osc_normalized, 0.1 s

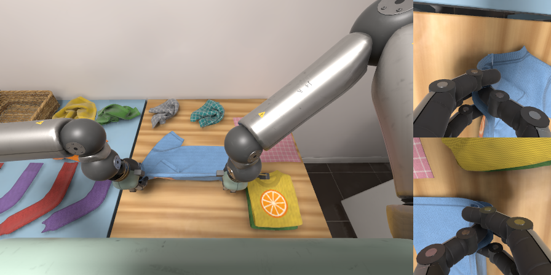R 354 -85 865, 23 0 -97, -97 1 -23, 0, tips 0 -3 143, 23 -12 140, 0 13 149, -23 -5 143. L 355 242 866, 23 0 -97, 97 0 23, 0, tips 0 5 143, 23 10 140, 0 -12 149, -23 1 144. Base. Head 0 54. Camera 127 2 1443, 58 0 -82, 0 -100 0

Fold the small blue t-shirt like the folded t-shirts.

[-0.008, -0.001, -0.009, 0.000, 0.000, 0.000, 0.99, 0.000, 0.000, 0.000, 0.000, 0.000, 0.000, 0.000, 0.000, 0.000, 0.000, 0.000, 0.000, 0.000, 0.000, 0.000, 0.000, 0.000, 0.000, 1.00, 0.000, 0.000, 0.000, 0.000, 0.000, 0.000, 0.000, 0.000, 0.000, 0.000, 0.000, 0.000, 0.000, 0.000, 0.000, 0.000, 0.000]
